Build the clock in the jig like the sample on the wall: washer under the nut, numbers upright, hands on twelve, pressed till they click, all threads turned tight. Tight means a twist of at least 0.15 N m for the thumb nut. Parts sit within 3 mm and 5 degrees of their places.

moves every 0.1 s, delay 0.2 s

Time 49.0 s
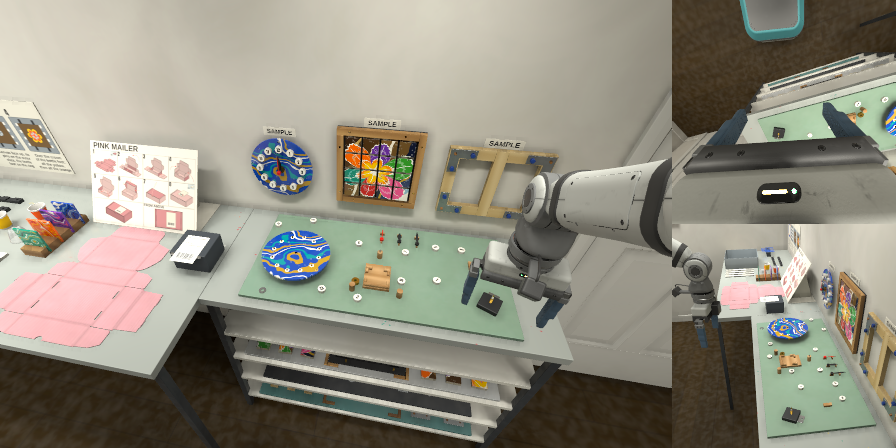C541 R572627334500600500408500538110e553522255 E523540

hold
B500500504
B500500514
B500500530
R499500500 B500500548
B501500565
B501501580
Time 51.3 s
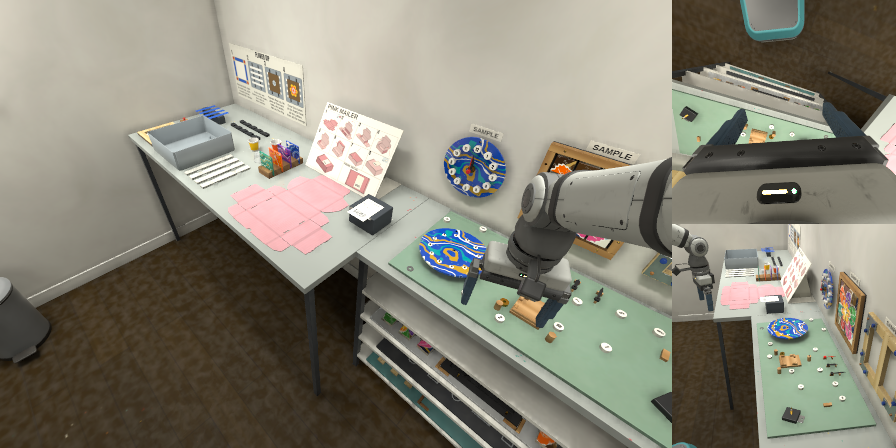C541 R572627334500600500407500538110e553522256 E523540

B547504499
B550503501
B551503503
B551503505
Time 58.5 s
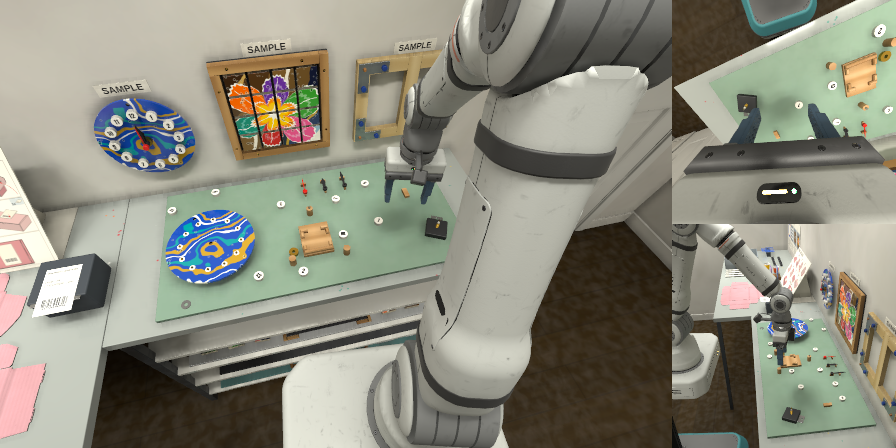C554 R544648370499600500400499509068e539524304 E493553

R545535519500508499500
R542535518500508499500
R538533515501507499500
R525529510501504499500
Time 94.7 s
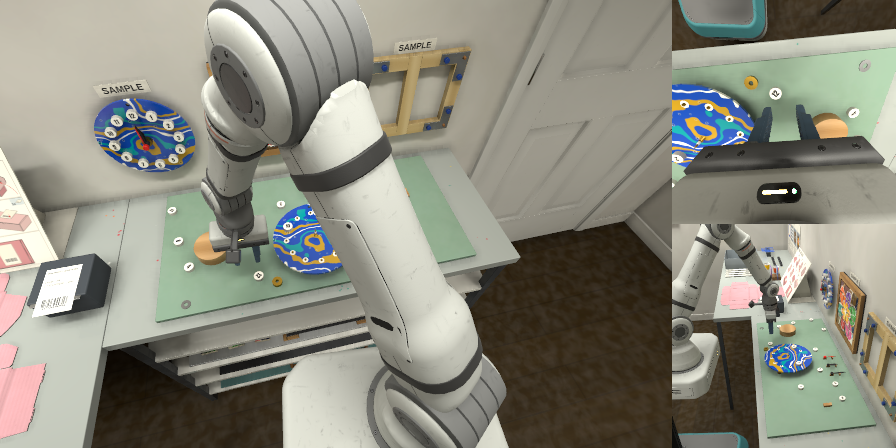C554 R445669340495600499403495477034e489536305 E493553

R446501473500500498500
R451509475500500498500
R459518478500500498500
R475523487
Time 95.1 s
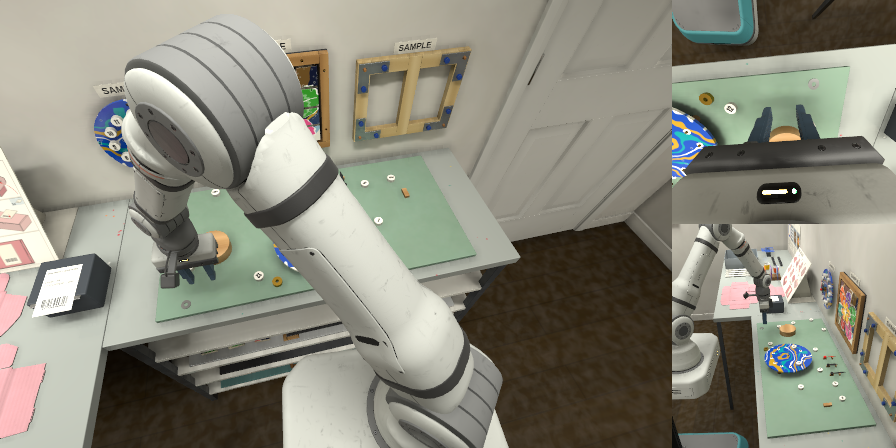C554 R423670329499600500403499477034e476543299 E493553

R489523496
R498514500
hold
hold
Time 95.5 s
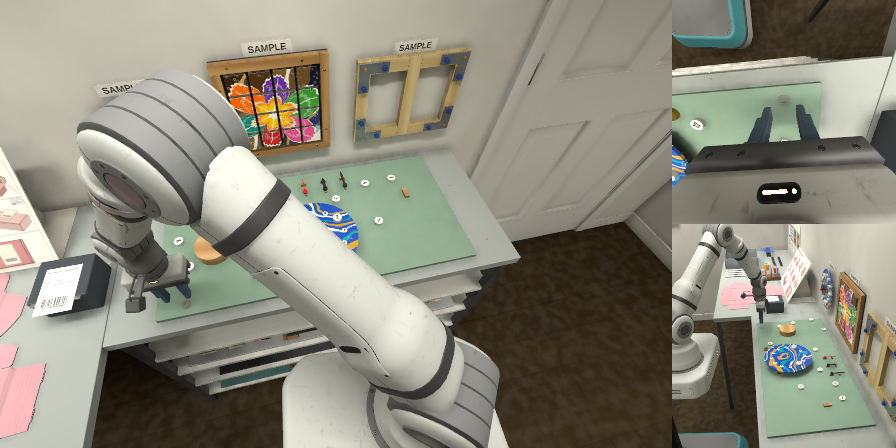C554 R413679324500600500403500477034e468549299 E493553

hold
R502509501
R502518501
R502523501
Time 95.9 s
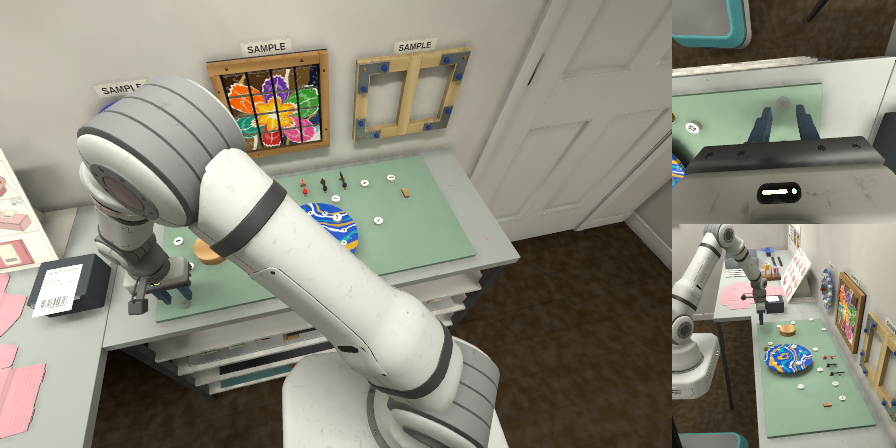C554 R414679324500600500403500477034e468550300 E493553

R500519500
R500512500
hold
hold
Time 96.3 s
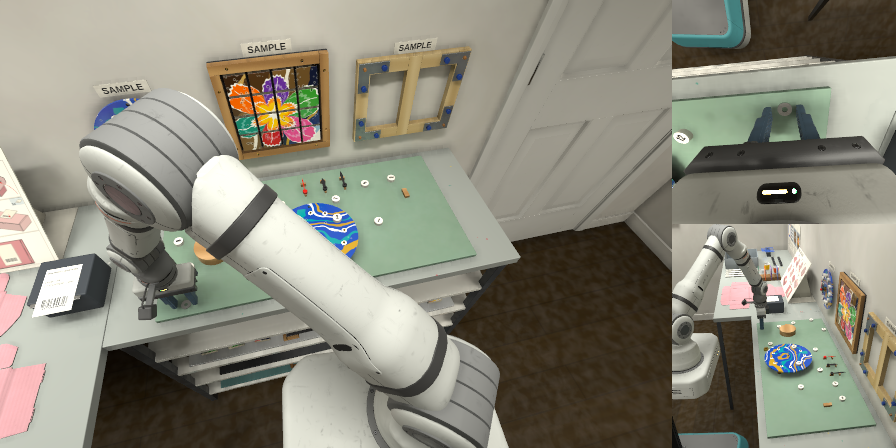C554 R414688324500600499403500477034e465555301 E493553

R500500500501501500466
hold
R500500500500500500500
hold
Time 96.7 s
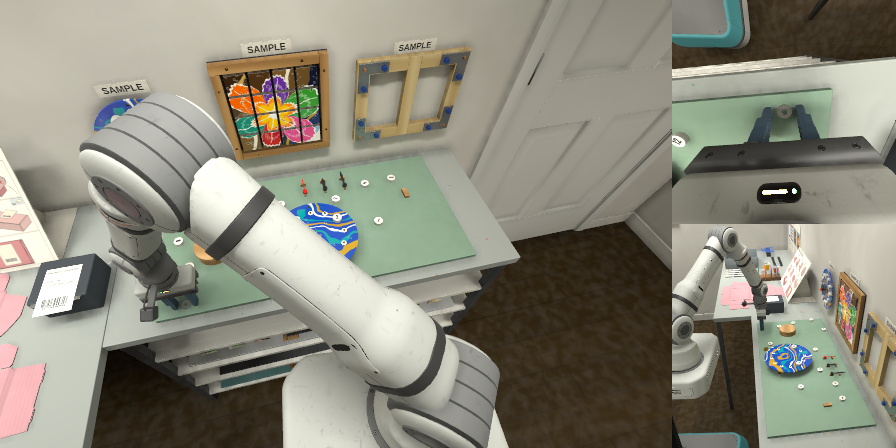C554 R414688324500600500402500478031e465554301 E493553

hold
hold
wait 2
R500490500
R501477500
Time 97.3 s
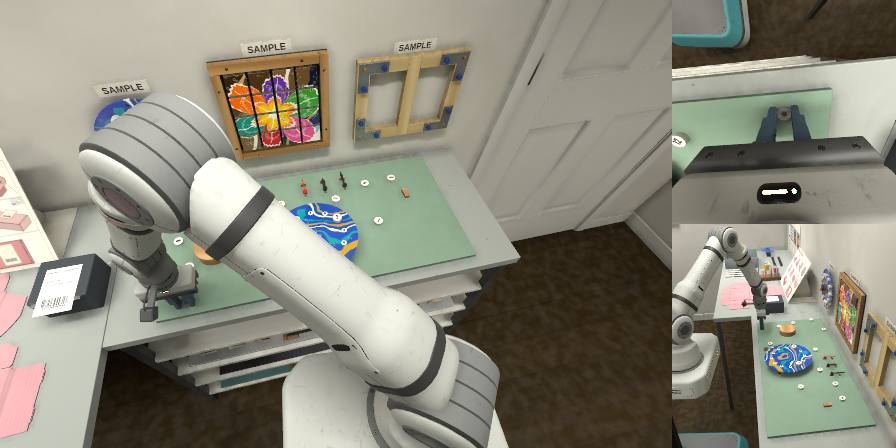C554 R414688324500600500403500478019e465554301 E493553

R506460503
R514452507
R529461517
R545479526
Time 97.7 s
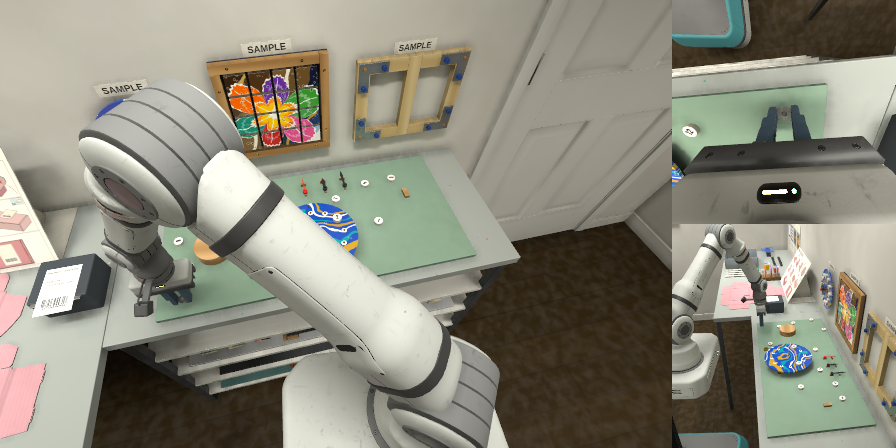C554 R416677325500600500403500478019e473545299 E493553

R554493532
R556498533
R556499533
R556500533
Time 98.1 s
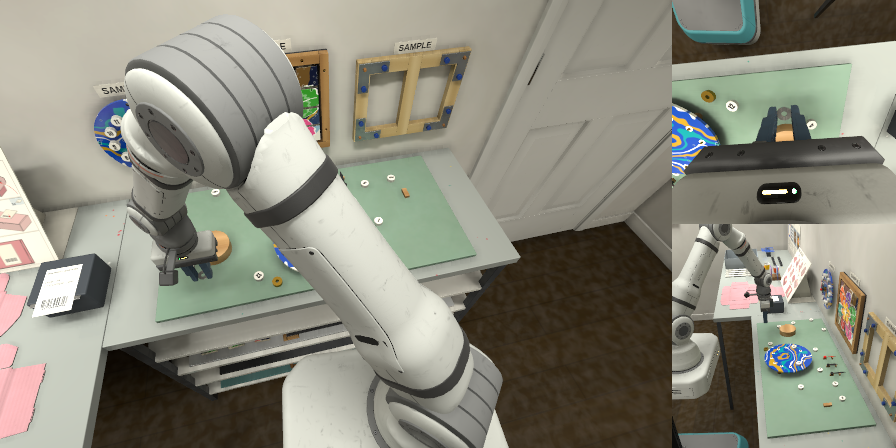C554 R434669336499600500403499478019e486538304 E493553

R556500534
R556500533
R556500533
R557501533
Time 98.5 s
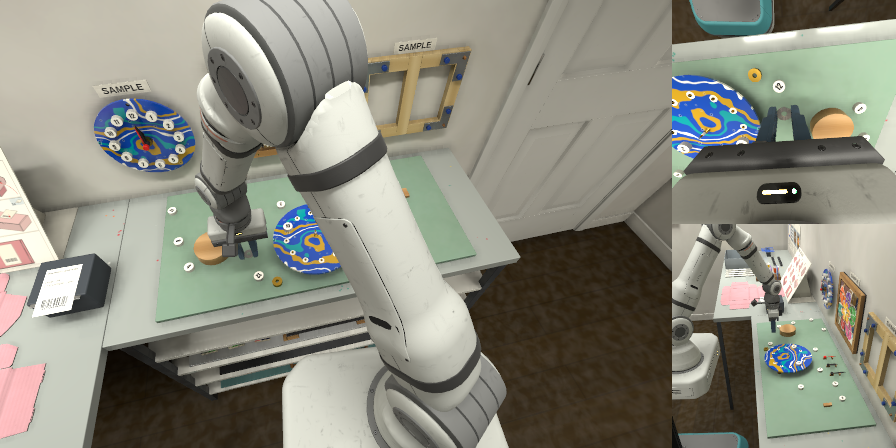C554 R457669350499600500403499478019e498535311 E493553

R555500533
R551501530
R537505522
R523509514
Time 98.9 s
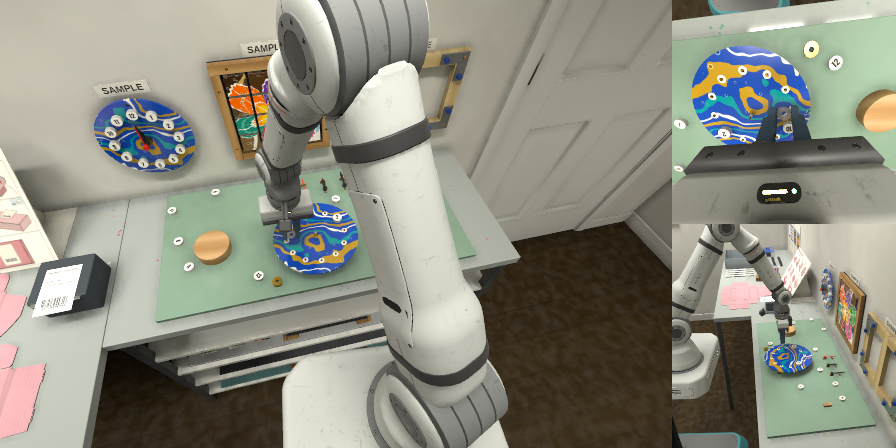C554 R480669364499600500403499478019e509534318 E493553

R510507507
hold
hold
hold
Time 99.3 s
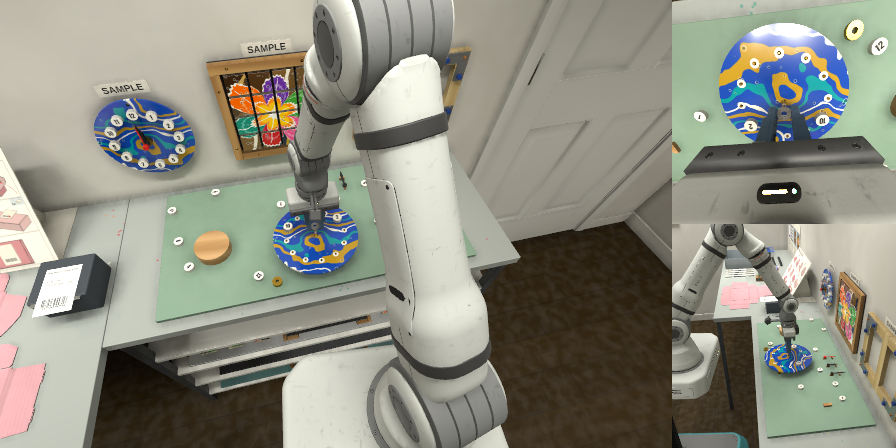C554 R488671369500600500403500478019e511536321 E493553

hold
hold
R499501498
R499503496
R499507497
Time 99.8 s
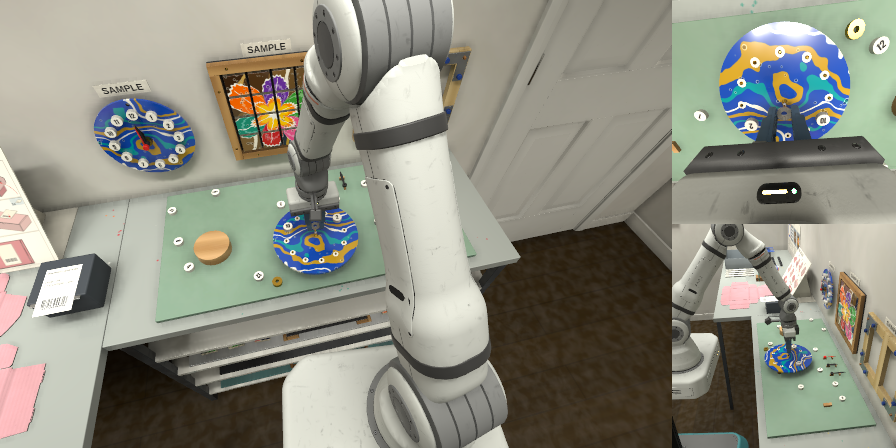C554 R488671369500600500403500478019e511536321 E493553

R500511498
R500513500
R500514500
R500513500
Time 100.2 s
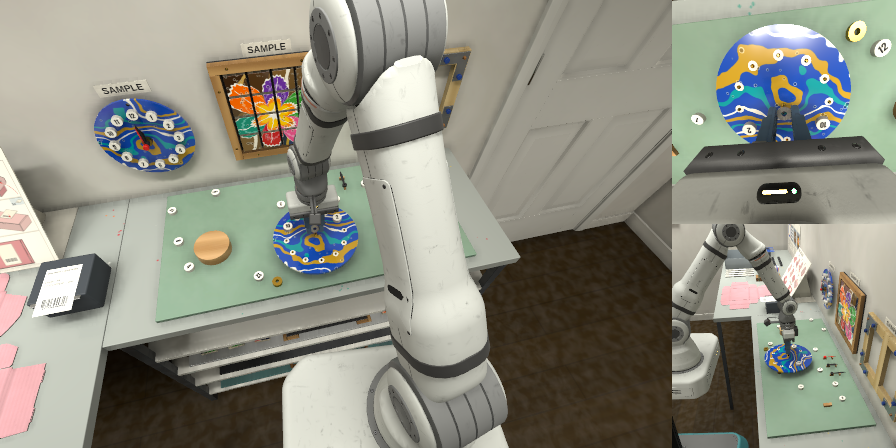C554 R488675368500600500403500478019e510538323 E493553

R500513500
R500510500
hold
hold
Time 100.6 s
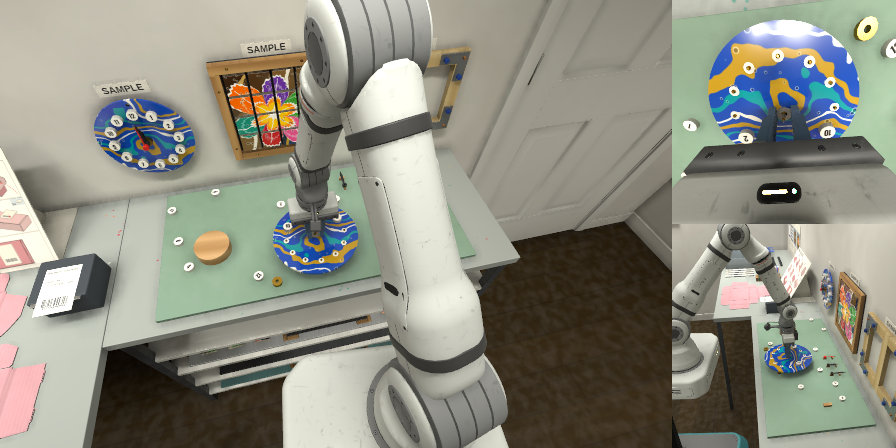C554 R488680368500600500403500478019e508540326 E493553

R500500500500500500511
hold
hold
hold
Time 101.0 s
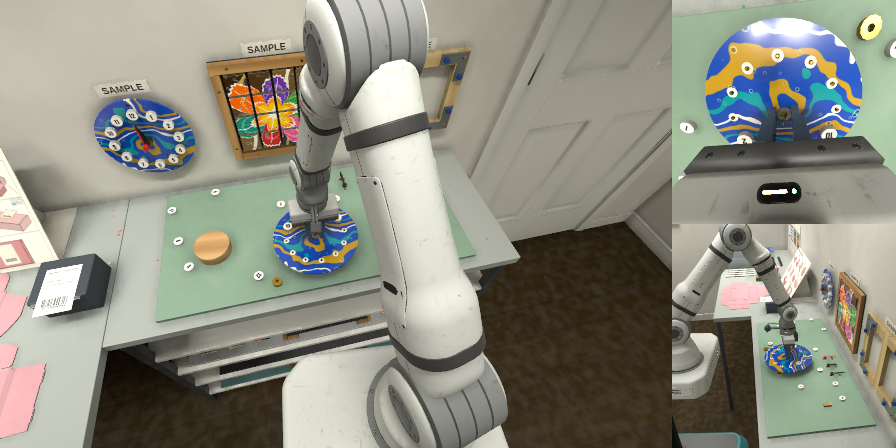C554 R488680368500600500403500478019e508540326 E493553

hold
hold
R500491499
R499480499500499500500
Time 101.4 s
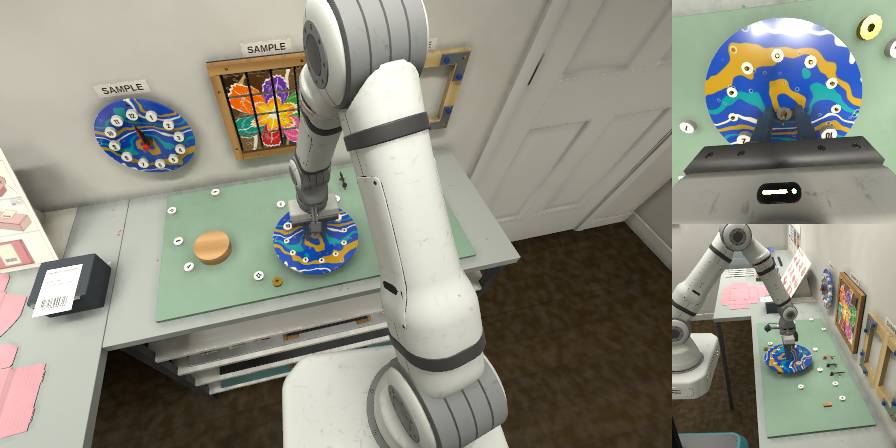C554 R488680368500600500403500478030e508540326 E493553

R496469495500492500500
R493465490500483500504
R488475484500473500500
R484489479500464500500
